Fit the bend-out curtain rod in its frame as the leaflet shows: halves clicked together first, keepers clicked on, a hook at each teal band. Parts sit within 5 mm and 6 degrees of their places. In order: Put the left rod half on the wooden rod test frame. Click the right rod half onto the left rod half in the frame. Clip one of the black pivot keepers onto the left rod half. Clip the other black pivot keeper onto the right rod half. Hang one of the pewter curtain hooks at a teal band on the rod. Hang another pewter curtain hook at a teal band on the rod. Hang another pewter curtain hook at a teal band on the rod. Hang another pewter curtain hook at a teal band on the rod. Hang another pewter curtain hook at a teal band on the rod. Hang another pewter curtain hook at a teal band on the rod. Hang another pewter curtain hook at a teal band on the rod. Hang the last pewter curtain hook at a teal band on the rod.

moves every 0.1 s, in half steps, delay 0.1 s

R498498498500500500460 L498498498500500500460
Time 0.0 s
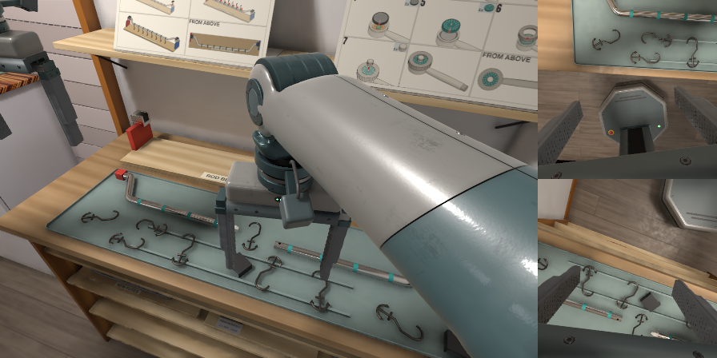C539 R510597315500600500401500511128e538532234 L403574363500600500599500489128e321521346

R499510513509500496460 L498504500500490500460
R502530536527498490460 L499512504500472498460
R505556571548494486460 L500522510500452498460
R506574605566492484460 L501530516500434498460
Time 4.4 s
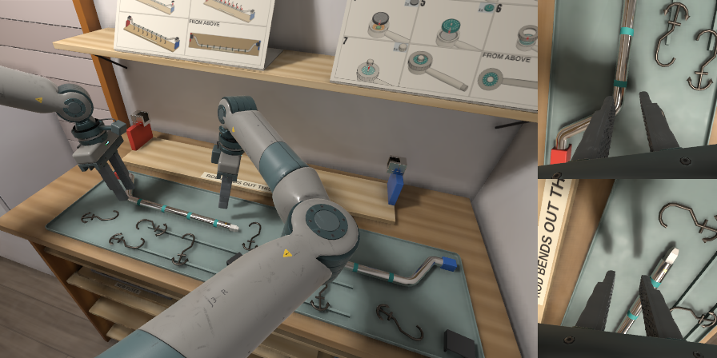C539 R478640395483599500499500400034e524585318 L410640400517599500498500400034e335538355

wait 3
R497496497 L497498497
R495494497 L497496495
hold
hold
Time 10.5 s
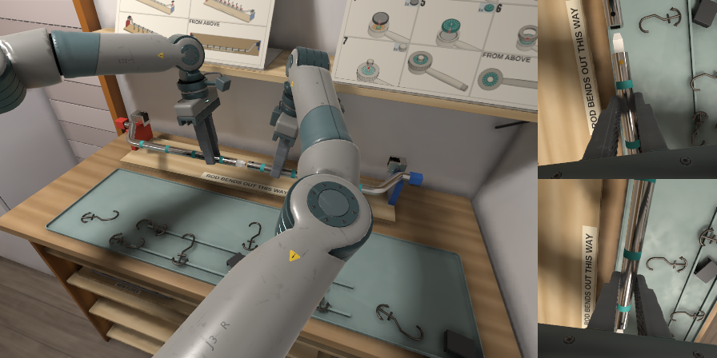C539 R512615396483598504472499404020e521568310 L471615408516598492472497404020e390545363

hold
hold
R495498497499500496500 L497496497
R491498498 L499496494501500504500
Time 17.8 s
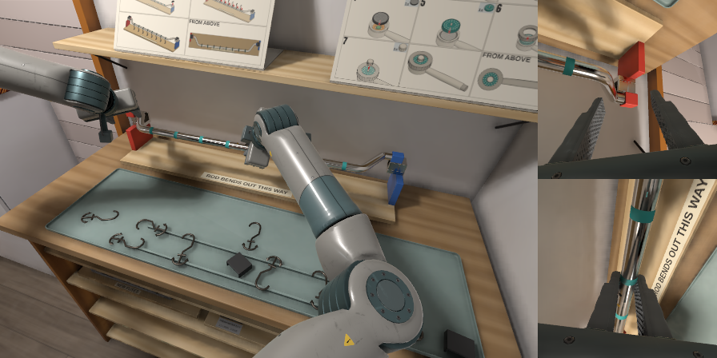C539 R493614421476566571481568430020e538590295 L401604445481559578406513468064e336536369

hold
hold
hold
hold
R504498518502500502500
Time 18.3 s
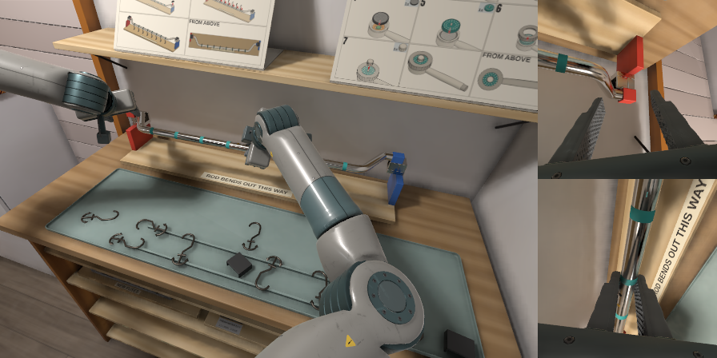C539 R494614421476566571481568430020e538590295 L400603446481558579406512469064e335537369

R512504536
R515508550502502502500
R514510548
R509504531
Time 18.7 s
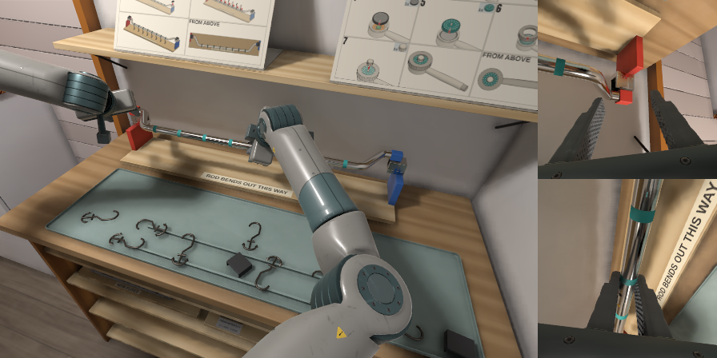C539 R495615426475566571481568430020e535591299 L400603446481558579406512468064e335537369

R502500512
R502500500
R499506496
R500510498
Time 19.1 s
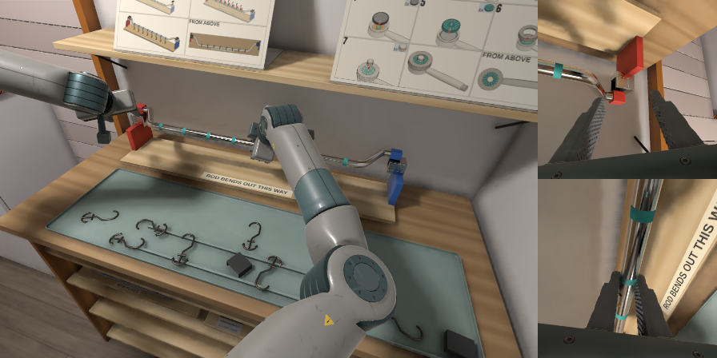C539 R497617431477566572480569430020e532591301 L400604446481558579406512468064e335537369

R500510500
R497506497
R496504493
R497504495
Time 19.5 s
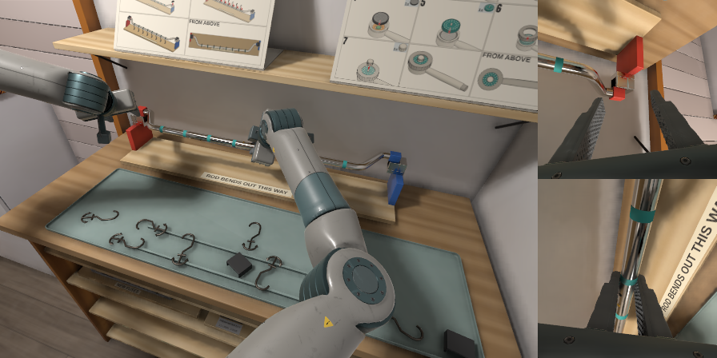C539 R497619431476566572480569430020e532593301 L400604446481558579406512468064e335537369

R500506498
R500512498
R500514498e497508503
R497516497e497506505
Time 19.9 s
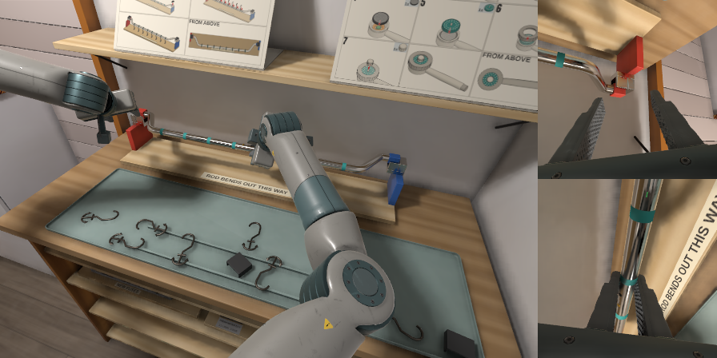C539 R497621431476566571480569430020e532594301 L400604446481558579406513468064e335537369

R499514496
R499508496
hold
hold
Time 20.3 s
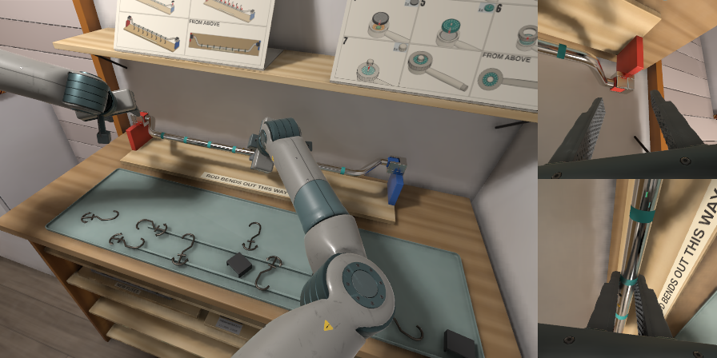C539 R497625431476566572480569430020e532595300 L400604446481558579406512468064e335537369

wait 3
R499496496
hold
hold
R499498496500500500524
hold
hold
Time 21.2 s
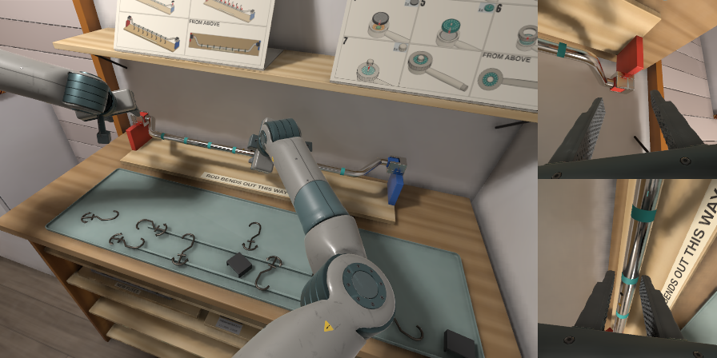C539 R497624431477566572480569430044e533595300 L400603446481558579406513468064e335537369

hold
R504490489 L507504484494500499500
R510472469 L520516459485500495500
R512456440 L537530423470500492500
R507452409 L554544388457500489500
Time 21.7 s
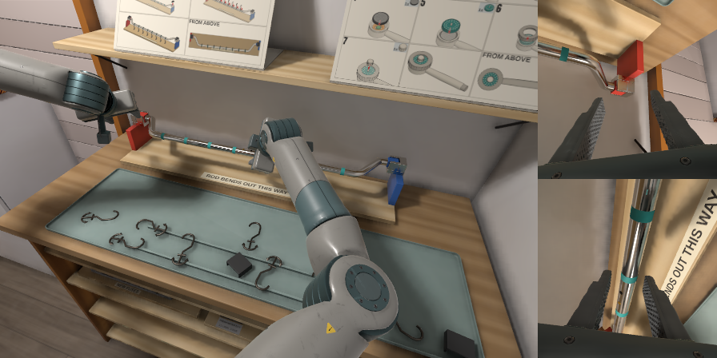C539 R497623429477566572480569430044e534594299 L401605443482561577406512468064e335537370

R501458381500500500506 L566554367446500487500e532510507
R495468362 L572560356440500486500e537518511
R490476355498498500500 L573562354438500487500e537524513
R486480356 L575562351438500487500
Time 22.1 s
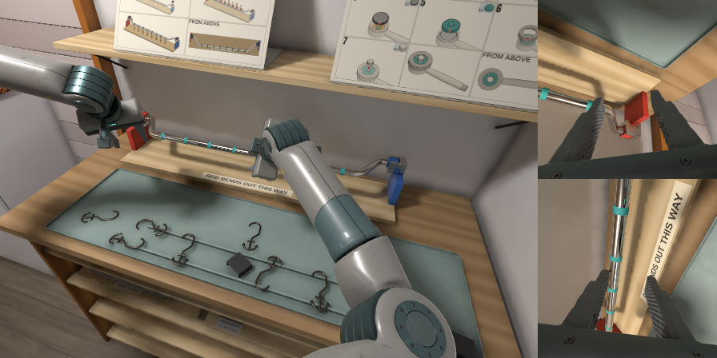C539 R498615410477565572480569431050e545592285 L412614422487582556407509465064e339538370

R485482370 L573562354439500484500
R488486396 L572562356439500484500
R491492430 L563554372446500487500
R493496465 L550544397455500489500
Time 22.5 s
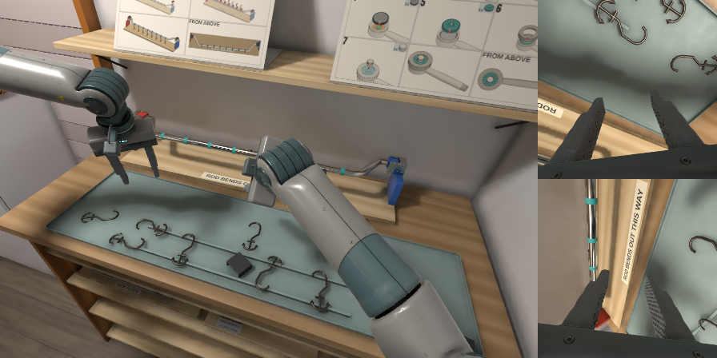C539 R497612387477565572480569431050e554591268 L426625396495597522407503462064e345545373

L533528432470500492500
R495498497 L515514464
hold
hold
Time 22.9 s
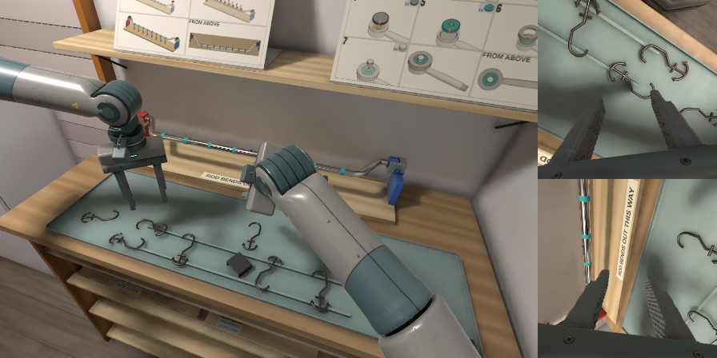C539 R496612382476566572480569430050e555591265 L433632382499600501407500462064e349551376

hold
hold
hold
hold
R496498501 L498500500
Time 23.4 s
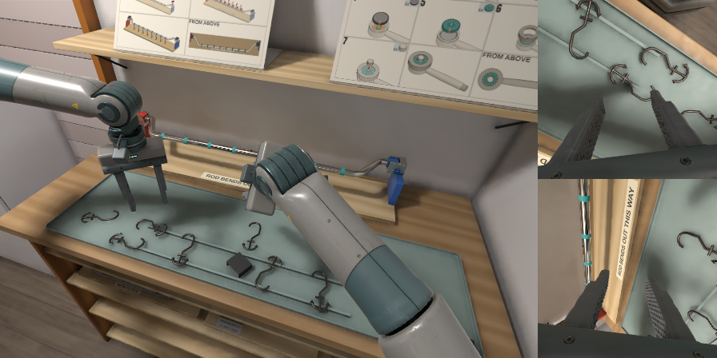C539 R496612382476566571480569430050e555591265 L433632381500600500407500462064e349552376

hold
hold
hold
hold
B502503500
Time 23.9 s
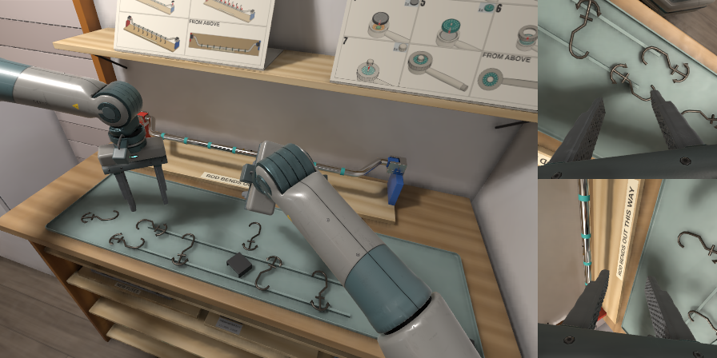C539 R496612383476566571480569430050e555591265 L433632382500600500407500462064e349552376

B508510498
B516521496
B523532494
B529541493
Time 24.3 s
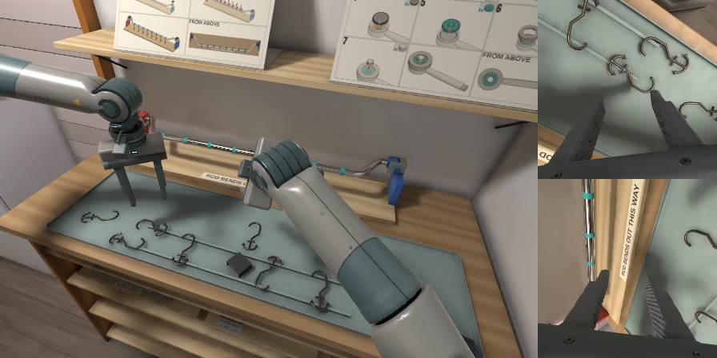C539 R495612386476565572480569430050e553591269 L432631385500600501407500463064e347552381

B534547492
B537550491
B536549491
B534546491
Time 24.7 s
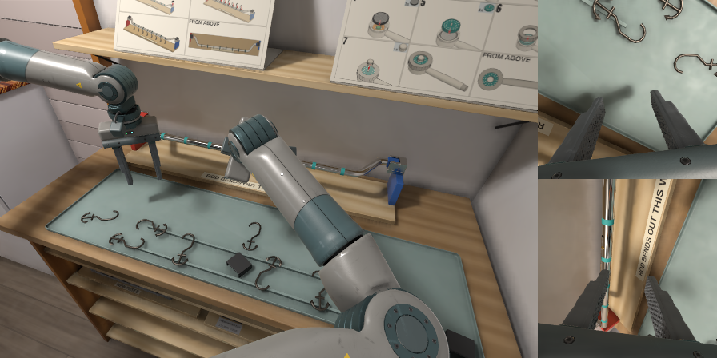C539 R484612408479566572478569431050e541591286 L421632409500600500406500465064e338552402

B530540493
B524533494
B516523496
L501496494500500500500 B508512498
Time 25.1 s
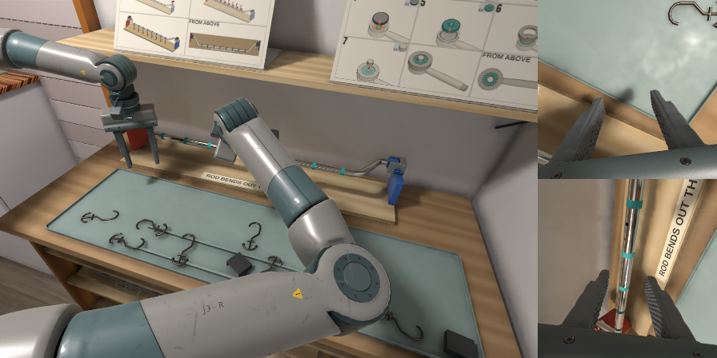C539 R477612424480566572477568431050e531591301 L414632426500600500406500467064e331552423

hold
hold
hold
hold
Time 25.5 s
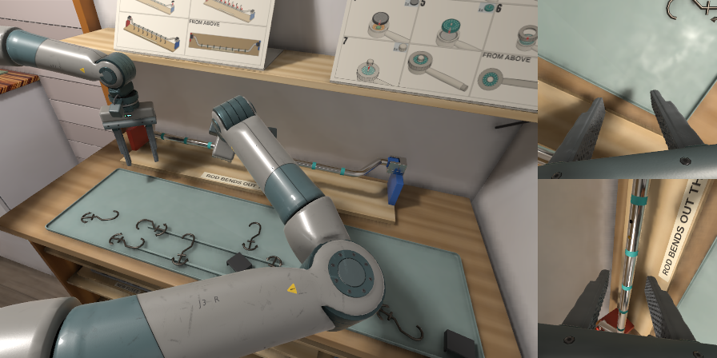C539 R477612424480566573476569431050e529591304 L414632426500600500405500467064e329552426

hold
hold
hold
hold
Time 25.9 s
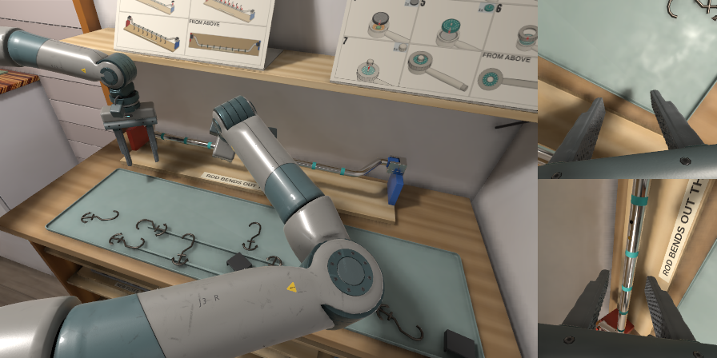C539 R476612425480566573476569431050e529591304 L414632427500600500406500467064e329552426

hold
R498498498
hold
R498498498500500500504 L498498498500500500490
R510500488498496490500 L513500483497498497500
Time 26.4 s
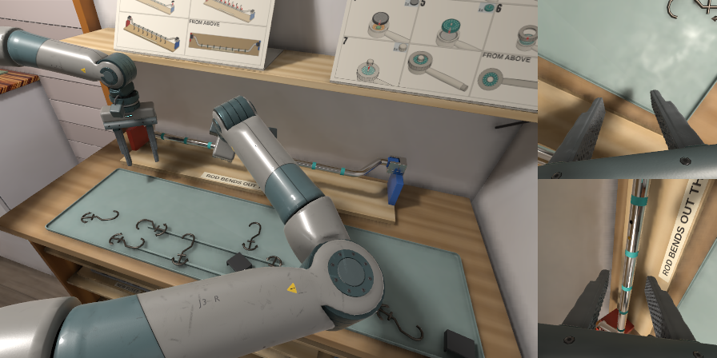C539 R477612425480566573476569431050e529591304 L414632427500600500405500467064e329552426

R530504469497490476500 L536504460492494491500
R557510443493478457500 L569508428483488485500
R582516421489470439500 L596510402475484479500
R597522406483462428500 L615512386470482476500
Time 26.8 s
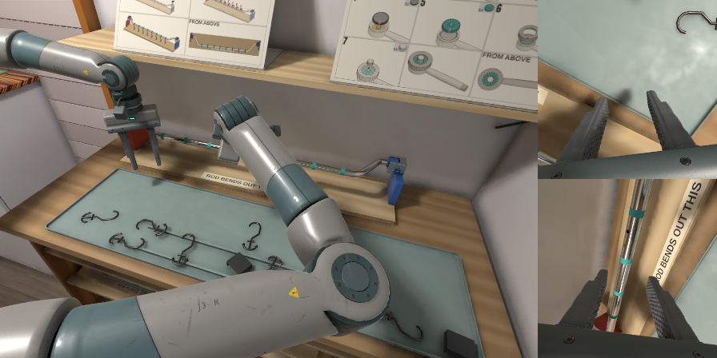C539 R482613420485569570489570429054e530589300 L420633421504600495407502464054e332553426

R604524400478458425500e515464436 L621514378468482474500
R606522400474456428500e511466436 L623514376468482476500
R606522400471454429500e508470441 L621514376466480476500
R605522398465452432500 L623514376466482476500
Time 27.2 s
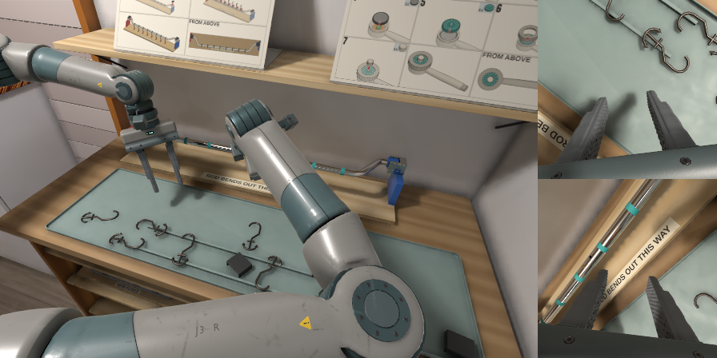C539 R500617403502580560537555425054e533583287 L441636400520596479412508453054e344561426

R605522398462450435500 L621514376464482477500
R604522400458450437500 L623514376462482477500
R604522400455448440500 L623512378462482477500
R604522400452448445500 L621514378463484479500
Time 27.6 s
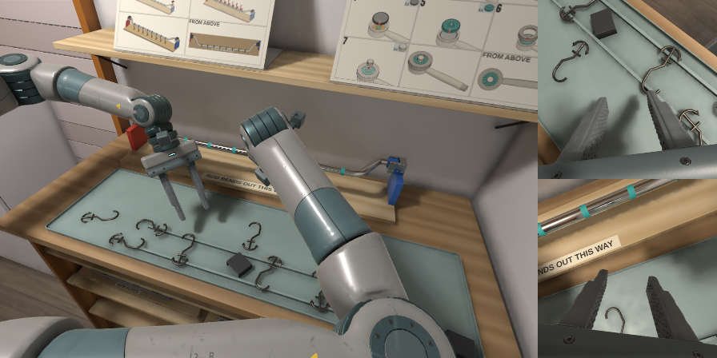C539 R520622385521587545574516435054e534580276 L464638378535586462419507441054e358572423

R605522398448448448500 L618512381463484479500
R605524398445448452500e498494460 L604512394468486482500
R604522400441448455500 L582508415472490485500
R604520400438448460500 L552504446481494490500
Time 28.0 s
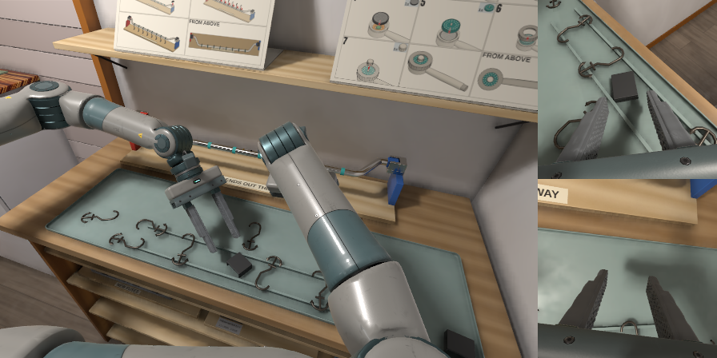C539 R539627367539588527589472465054e534580267 L485641357548571449426502433054e372586417

R603522398435450463500 L525500474491496494500
R604522400432450467500 L507498492
R604522400430452470500
R606522400427454475500
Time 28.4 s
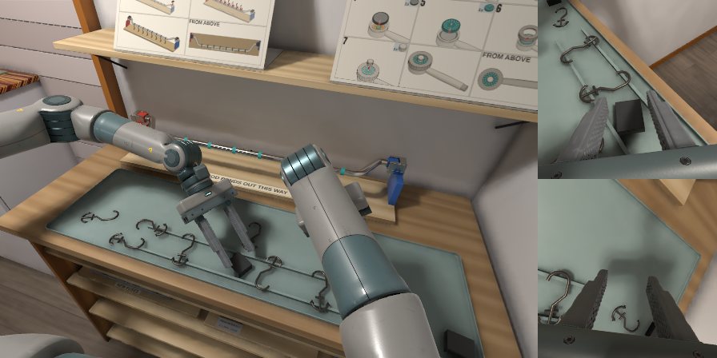C539 R559631349553584508584446510054e534580260 L493642350553564445428499431054e376591414

R605522398424456479500
R603522398423456484500e498504480 Le505504497
R603522398421458486500
R602520401420462490500
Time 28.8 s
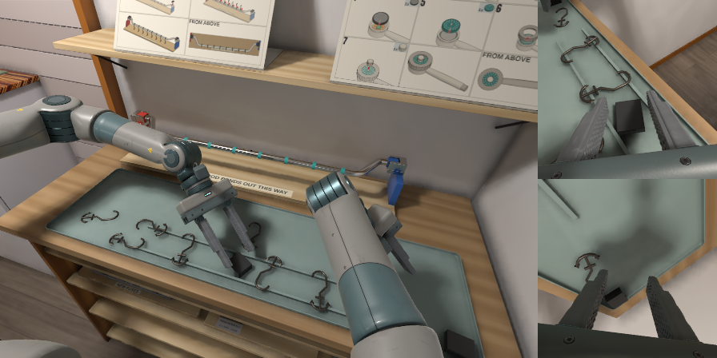C539 R578636331565575488567452557054e533582254 L493642350553564445428500431054e376591414

R602520403419466495500
R590518415428472497500
R571512432443478500500
R544506456463486500500
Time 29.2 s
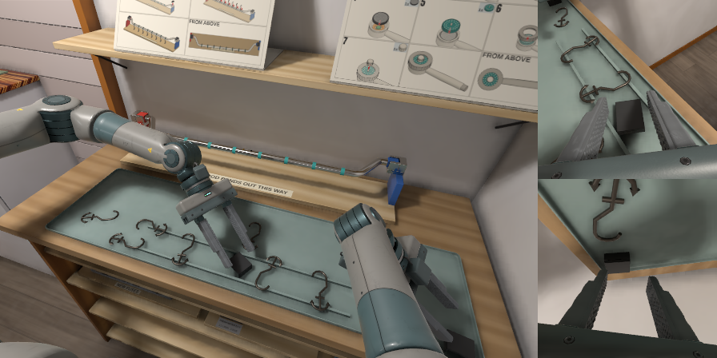C539 R597640314573562469549485586054e533583252 L493642350553564445428500431054e376591414

R520500477482492500500
hold
hold
hold
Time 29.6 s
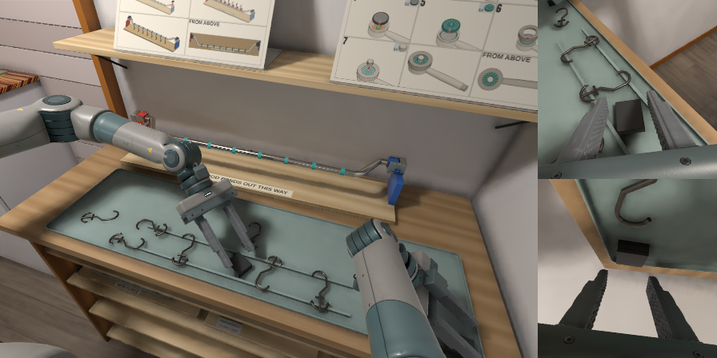C539 R603641308575556464543500590054e532584251 L493642350553564445428500431054e376591414

R496498501
hold
hold
R497496503
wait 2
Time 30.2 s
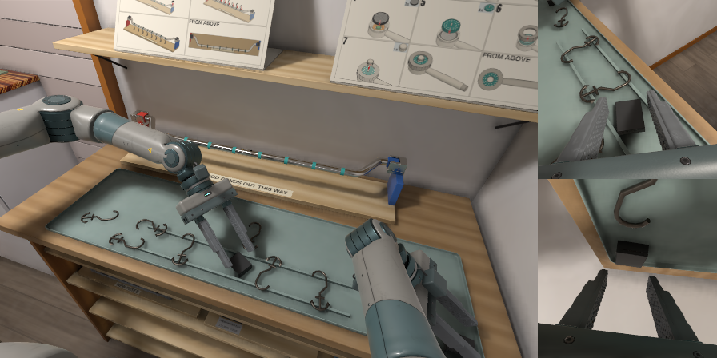C539 R603641309575556464543500590054e533584252 L493642350553564445428500431054e376591414

hold
R498498498 L498500498
R495510497500502500500 L498510498
R493520497 L498520498
R493524497 L498524500
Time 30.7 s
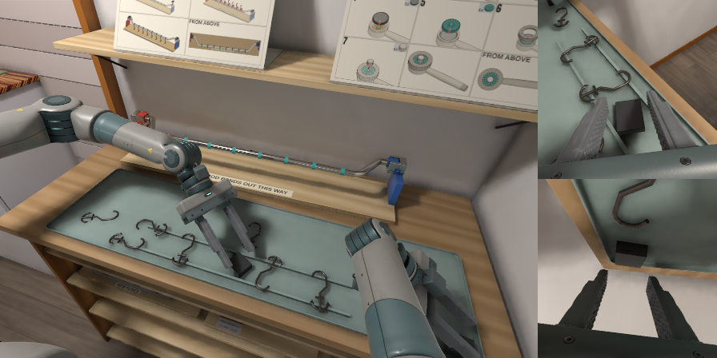C539 R603642309575556464543500590054e533584252 L493643350553564445428500431054e376592414

R496520499 L498520500
R498512498
R498504498500500500460 L498502498502500500460
R498498498500500500460 L498498498502500500460
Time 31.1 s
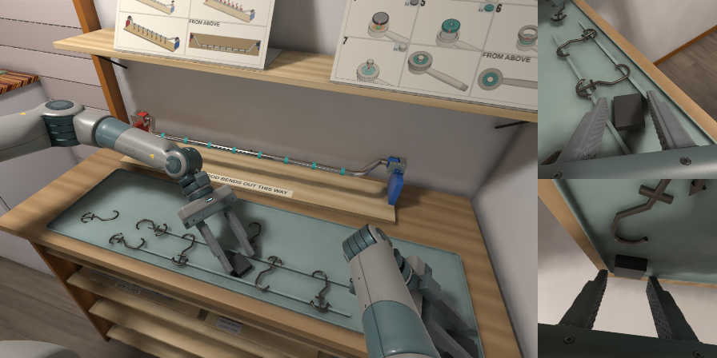C539 R602646308574556464544500590054e533585253 L493646350553564445428500431054e376594414

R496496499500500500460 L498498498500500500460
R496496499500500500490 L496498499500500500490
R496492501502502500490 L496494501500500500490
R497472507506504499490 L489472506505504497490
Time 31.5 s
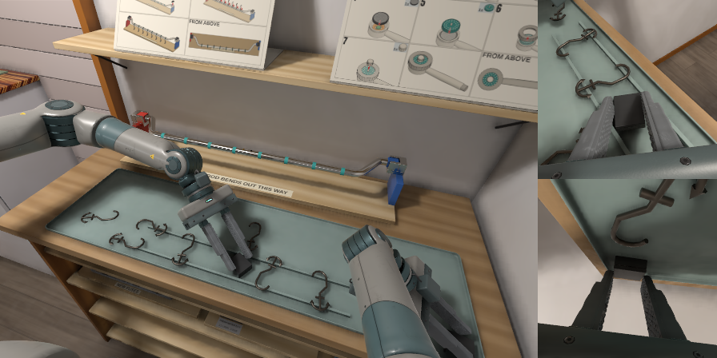C539 R602646308574556464544500590038e533585253 L493647350553564445428500431038e376594414

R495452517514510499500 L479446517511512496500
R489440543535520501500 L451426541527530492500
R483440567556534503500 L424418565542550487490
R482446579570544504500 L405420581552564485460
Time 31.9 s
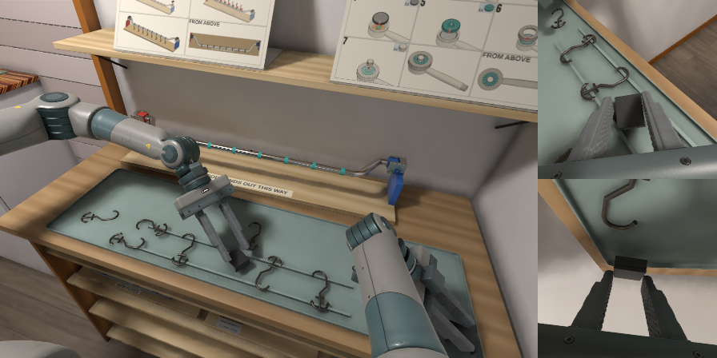C539 R602640312572560465549492587039e533584254 L489639353550567446423506437040e374588416

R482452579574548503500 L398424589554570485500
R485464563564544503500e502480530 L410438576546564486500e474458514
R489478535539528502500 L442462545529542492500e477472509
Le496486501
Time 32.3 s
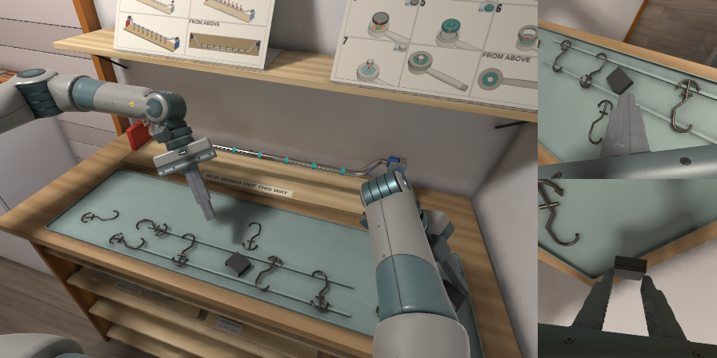C539 R599632326562574475571461559038e534581260 L473626369537579452407529477000e365577421

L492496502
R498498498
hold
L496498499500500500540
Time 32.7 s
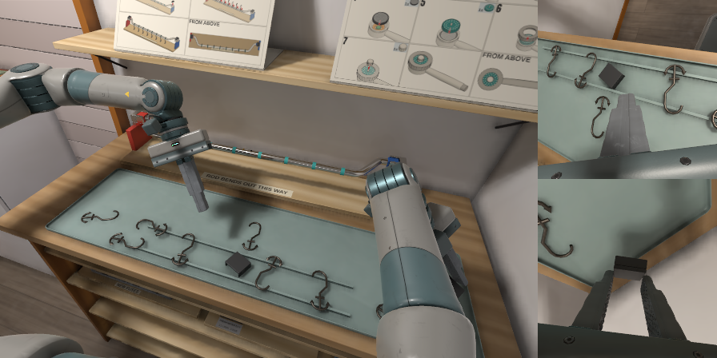C539 R599631327560576477574458552038e534579261 L470624371534582453406531486000e364574421

L506506491496492501540
L522518477488478502540
L544534456477460505515
L561548440465446507500
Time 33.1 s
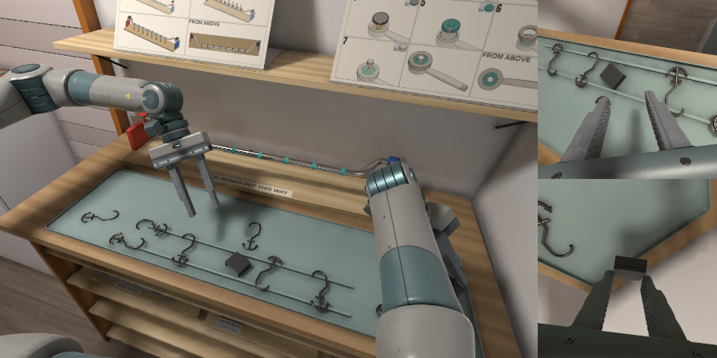C539 R598631327560576477574458552038e534579261 L471626369536581453407530480049e364575421

R498498498 L573558431457436511500
L577560429453434512500
L568554435455442510500
L554542448463456508500
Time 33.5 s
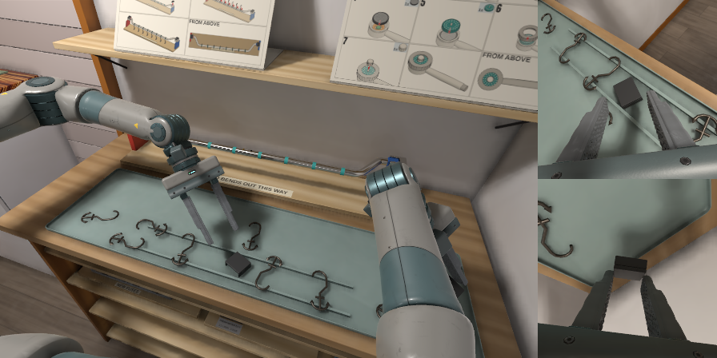C539 R599631327560576477574458552038e534579261 L484636358549572450419515443054e370582418

L534526466474472503500
hold
hold
L498498500500498500500
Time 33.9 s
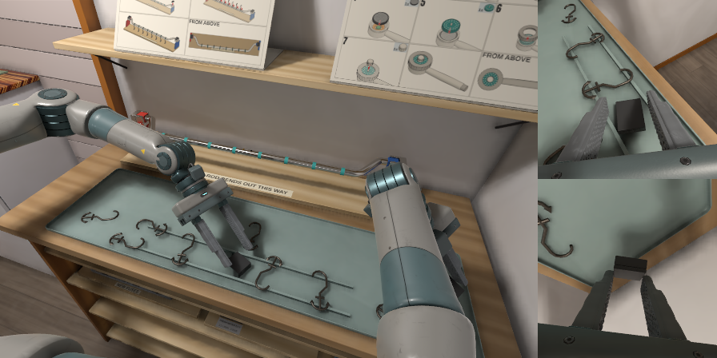C539 R599631327560576477574458552038e534579261 L492642351557564449433500426054e374588416

hold
hold
L498500498
L496510499
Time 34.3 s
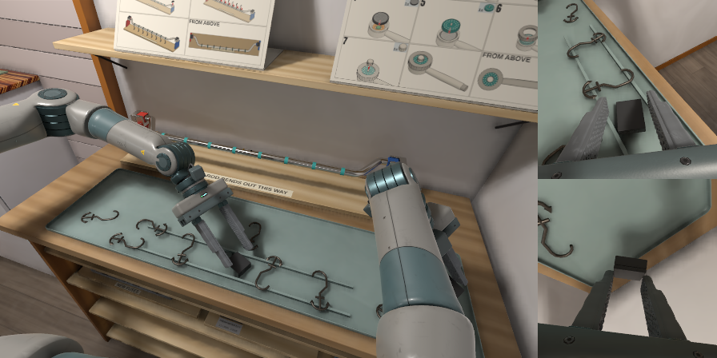C539 R598631327560576477574458552038e534579261 L492642351557564449434500425054e374587416

L496520499
L496524499
L498520498
L498512498
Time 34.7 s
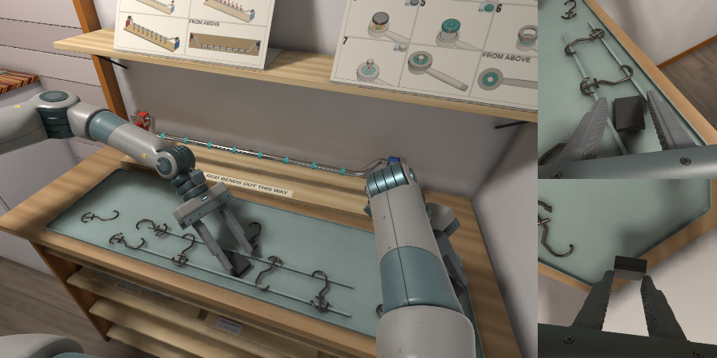C539 R598631327560576477574458552038e534579261 L492645351557564449434500425054e374589416

L498504498502500500460
L498500498502500500460
L498498498500500500460
L498498498500500500490
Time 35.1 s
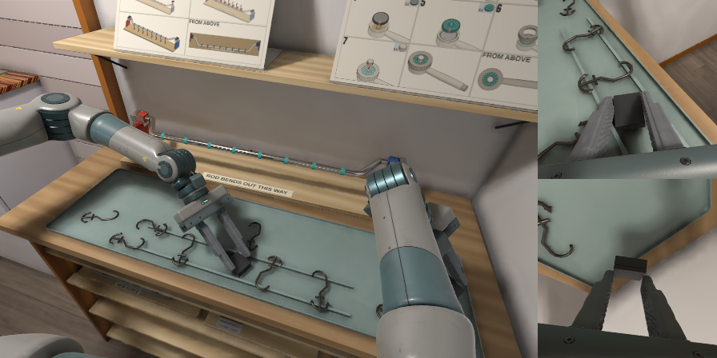C539 R599631327560576477574458552038e534579261 L492647351557564449434500425039e375590415

R498496500502502500500 L496494501500500500490
R498494509514510497500 L491472506504504499490
R495490517529520494500 L481448514512512498500
R494486530547532490500 L456428536527528494500
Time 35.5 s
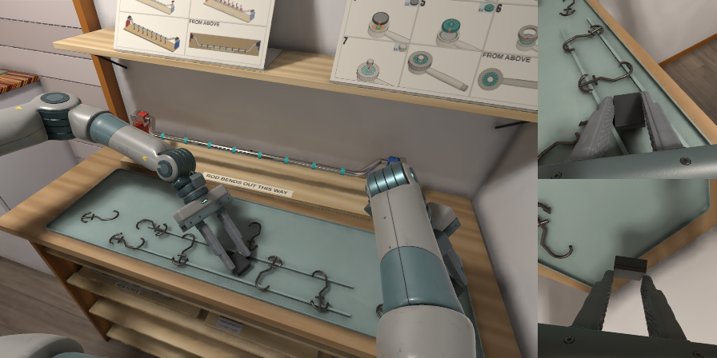C539 R599631328560577477575456550038e534579261 L492646351557565449433500426038e374589416

R494484538561542489500 L430422558543546491500
R493482544569548489500 L413422574551560489500
R493482546572550493500 L407428581553566489500
R496482548573552495500 L403434582553570489500
